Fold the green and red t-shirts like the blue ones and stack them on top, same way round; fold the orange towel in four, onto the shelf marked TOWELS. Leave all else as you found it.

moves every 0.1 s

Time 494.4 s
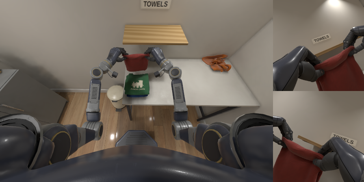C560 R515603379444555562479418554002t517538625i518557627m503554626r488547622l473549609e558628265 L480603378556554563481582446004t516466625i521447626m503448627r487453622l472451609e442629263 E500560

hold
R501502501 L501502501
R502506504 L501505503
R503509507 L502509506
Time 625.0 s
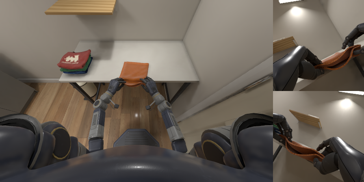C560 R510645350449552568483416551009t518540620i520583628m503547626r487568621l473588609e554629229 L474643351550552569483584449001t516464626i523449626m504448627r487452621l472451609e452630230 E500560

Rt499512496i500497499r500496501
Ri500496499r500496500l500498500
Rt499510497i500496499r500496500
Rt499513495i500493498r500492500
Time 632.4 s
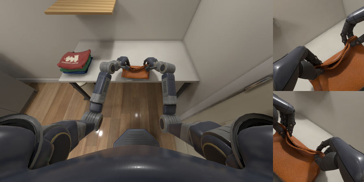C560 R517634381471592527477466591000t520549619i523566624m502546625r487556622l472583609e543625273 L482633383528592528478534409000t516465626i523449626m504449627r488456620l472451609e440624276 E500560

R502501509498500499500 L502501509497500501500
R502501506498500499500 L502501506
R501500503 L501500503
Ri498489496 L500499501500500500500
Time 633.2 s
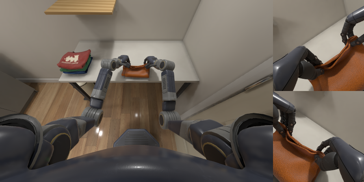C560 R518635385473593525476469592000t520549619i522566624m502546625r487556622l472583609e542624276 L482634386527593525478531408000t516465626i523449626m504449627r488456620l472451609e440622280 E500560

R499500501t494466506i498505502m503530499r499514501l500493500 L501501500t502477491i497507497m500502497r499492502l498493502
R499500502t493453504i498514501m504541498r500522501l501500500 L502502500t500501498i499488501m499484501r498478503l497483502
R498500503501500499500t493455500i499515500m505536496r501516500 L502501501501500501500t499519499i499479500m500472501r498469503l500472501
R499499502502500499500t499488500i500509500m500511500r501510499 L501500502t500523499i499476500m500476500r500474501
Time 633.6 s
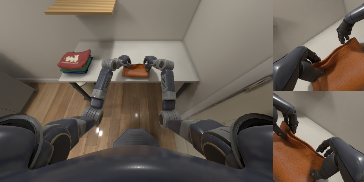C560 R517635386473593525476468592064t513503623i520579626m507587622r487577622l473580610e542623277 L483635387527593526478532408024t515472625i522435626m504430628r486431623l470430611e441622280 E500560

R499499502t501501501i501497500m498501502r501501499l500499500 L501499502502499501500t500521499i499479498m500485498r502486499l502486499
R499499502t502519501i500488499m497493503r500497500l500496500 L502499502t500508499i499490499r502494499l502493499
R498499502501501499500t502527497i500483497m499492500r500496500 L502500501i500497499m500499499r501498499
R498499502502501499500t501500500i500504500m499496501r500502500l500503500 L501500502501500501500l501498499
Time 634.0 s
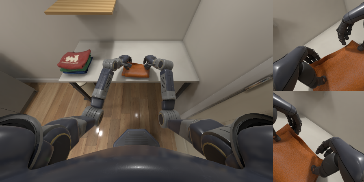C560 R517635387474593527477467591033t515524624i521566624m504579624r488575622l473577610e542623278 L483635388526593527478533408050t515486624i521421625m504421625r488422622l473419610e441622280 E500560

R499499502t500499500i500502501r500502500l500502500 L501500502i500501500
R499499502501500500500t500491501i500511501m500500501r500504500l500504500 L501499502501500501500
R499498502t500498500i500505500 L501499502
R499498502 L501498502
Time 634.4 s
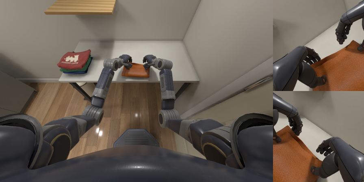C560 R516634389474592528477466591047t515516625i521577625m504579626r487579622l473581610e542623278 L484635390525593528478534408049t515486624i521422625m504421625r488421622l473419609e441621281 E500560

R499498502 L501498502
R500498502 L500498502
R500498502 L500498502
R499498502 L501498502
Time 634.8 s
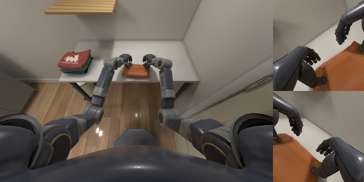C560 R516634390474592528477466591047t515516625i521578625m504579626r487579622l473581610e541622279 L484634391525593528478534409049t515485624i521422625m504421625r488421622l473419609e441621282 E500560

hold
hold
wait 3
R500501499 L500501499
R501503499 L500502499
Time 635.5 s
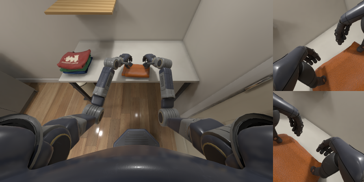C560 R516634390474592528477466591047t515516625i521578625m504579626r487579622l473581610e541622280 L484635391525593528478534409049t515485624i521422625m504421625r488421622l473419609e441620283 E500560

R501504499 L500504499
R500505499 L500505499
R500505499 L500505499
R500504499 L500503499
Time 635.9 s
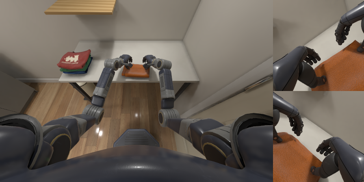C560 R516636390474592528477466591047t515516624i521578625m504579626r487579622l473581610e541622279 L484636391525593528478534409049t515485624i521422625m504421625r488421622l473419609e441621282 E500560

L500502499t500500501
hold
Rt500499500 Lt500500501
Rt500498500
hold
R500500498 L500500498
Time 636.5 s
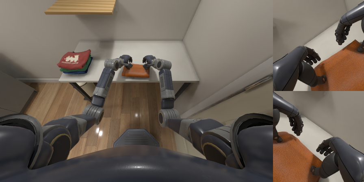C560 R516637390474592528477466591047t515516624i521578625m504579626r487579622l473581610e542623279 L484637391525593528478534408048t515484625i521422625m504421625r488421622l473419609e441621282 E500560

R500500497t499498500 L500500497
R500500495 L500501495
R499499493 L500500492t500502499
R499500491t500497500 L500500490
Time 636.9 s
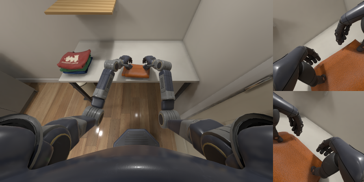C560 R516637388475592528477466591047t514516624i521578625m504579626r487579622l473581610e542623278 L484637389525593528478534409046t515482624i521422625m504421625r488421622l473419609e441622281 E500560

R500500490 L500500488t499504500
R500500490 L500500488t499504500
R500500490 L500500489t499505500
R500500490 L500500489
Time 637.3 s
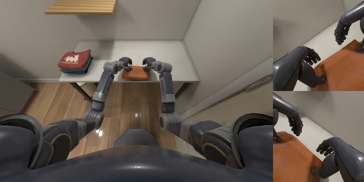C560 R516637384475592528477466591048t515515624i521578625m504579626r487579622l473581610e542625274 L484637384525593528478534409047t515484624i521422625m504421625r488421622l473419609e441624277 E500560

R500500491 L500500489
R499500490 L500500488t500504501
R499499490 L500500488
R499500490 L500500489
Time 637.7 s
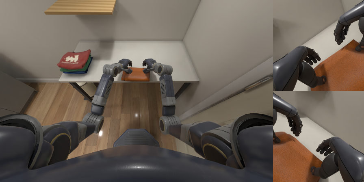C560 R516637380475592528477466591048t515515624i521578625m504579626r487579622l473581610e543626271 L484637380525593528478534409048t515485624i521422625m504421625r488421622l473419609e442626273 E500560

R500500491 L500500489
R500500492 L500501490
R500500492t500497501 L500501491
R500500494 L500501494t501503500
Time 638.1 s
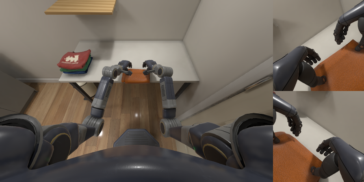C560 R516637377474592528477466591048t515515625i521578625m504579626r487579622l473581610e543627268 L484637376525593528478534409048t515485625i521422625m504421625r488421622l473419609e442627269 E500560

R500500496 L500500496
hold
Rt500498500
L500501499
hold
Rt500498499 L500500499t500503500
